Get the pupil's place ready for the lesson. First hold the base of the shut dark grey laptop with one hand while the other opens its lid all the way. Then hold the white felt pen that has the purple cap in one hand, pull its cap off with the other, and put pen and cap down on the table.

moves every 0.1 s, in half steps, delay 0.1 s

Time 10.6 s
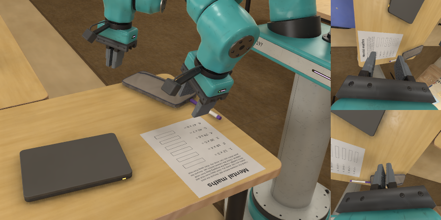C532 R468614482484599500408485537000 L512604421472589537453454576048

R524560441503468507500 L432568497520496515500
R524560439501466508500 L430568496520498515500
R524558439501466508500 L430566496520498515500
R524558439503466509500 L430566496520496515500
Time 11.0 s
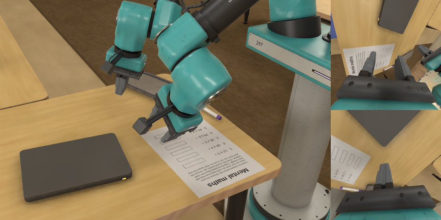C532 R473625470479598498403480515000 L498617421464580548457440568048

R522560439503466509500 L428568496522496516500
R524560439501466508500 L430568494522496516500
R524558439501466508500 L432566495520496515500
R525560437503464509500 L428568496520496515500
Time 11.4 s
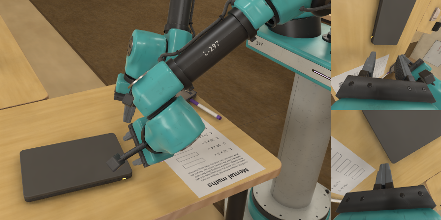C532 R479640455474596493405473486000 L480633420453566559464425555048

R522556443503468509500 L434562495518496513500
R518548450501472506500 L446550495516498511500
R514532466499480504500 L464532498511498508500
R507514485 L486516500
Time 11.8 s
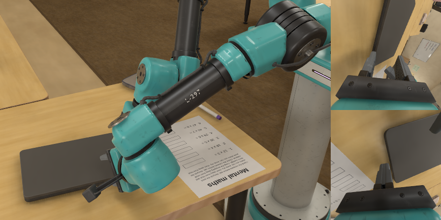C532 R483650445472595489411470467000 L469644419448555565469417546048

hold
hold
hold
hold
R495514495 L489506504
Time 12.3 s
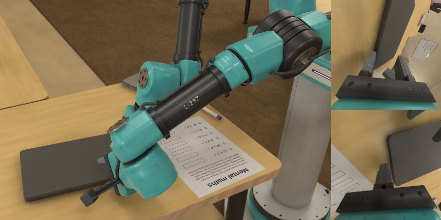C532 R483651444471595489411469466000 L468645419447554565470416545048

R491528490 L482512509500502500500
R493530493 L488518510
R495524495 L495518505
R496518499 L497518504
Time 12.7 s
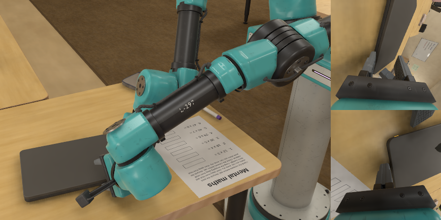C532 R482657442471595489411469466000 L466648421448554566470416546048

R498514500 L498516502
R498512500 L500514502
R498512500 L500510500
L500510502
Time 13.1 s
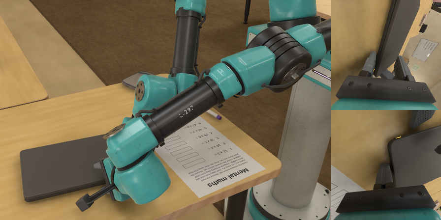C532 R482659442471595489411469466000 L466650421448554566470416545047

R500506500
hold
hold
R496502499 L499504506
R492498499 L496500510
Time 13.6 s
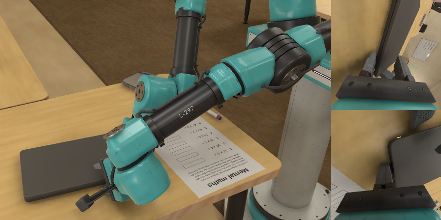C532 R482659442471595489411469466000 L466650421448554566470416545047

R490498496 L495500515
R494498497 L493500515
R496498499 L496496510
L496492512
